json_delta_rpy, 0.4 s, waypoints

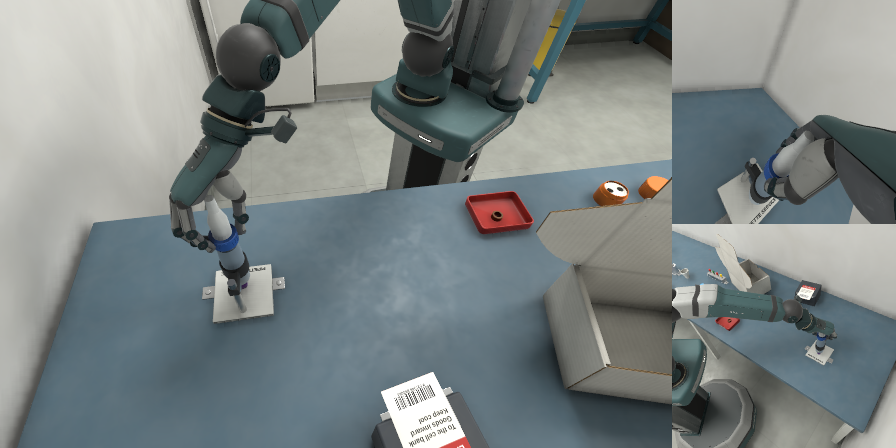R 699 140 161, 3 26 -97, 99 -16 -1, 32, tips 15 22 124, 21 69 125, 4 70 124. Base. Camera 794 479 576, -43 -46 -78, -74 68 0

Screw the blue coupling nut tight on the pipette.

{"arm": {"position": {"x": -1.7, "y": -3.2, "z": 0.6}, "rotation": {"roll": 28.3, "pitch": -3.5, "yaw": -26.3}, "grip": 0.20, "thumb": {"thumb_x": 1.3, "thumb_y": 7.4, "thumb_z": -0.9}, "index": {"index_x": -0.2, "index_y": -3.2, "index_z": -0.8}, "middle": {"middle_x": 0.3, "middle_y": -1.3, "middle_z": 1.2}}, "base": {"forward": 0.1, "left": 0.0, "turn_left": 0.0}}
